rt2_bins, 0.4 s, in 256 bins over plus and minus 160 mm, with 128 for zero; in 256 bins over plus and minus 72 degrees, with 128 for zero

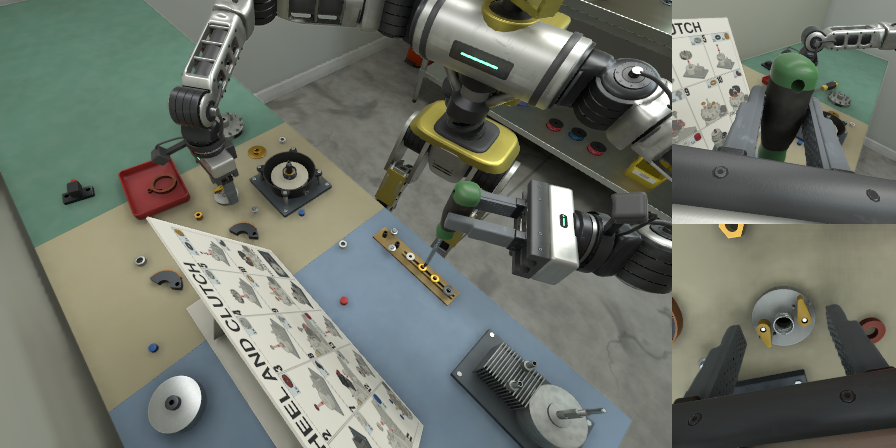R 521 -315 30, -1 0 -100, -18 -98 0, 67. L 455 131 281, 34 -94 -6, -94 -34 0, 31. Base. Camera 742 151 594, -46 -32 -83, -63 77 5

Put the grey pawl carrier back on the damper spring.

0 128 128 118 128 128 128 99 128 128 128 128 128 128 255 128 128 128
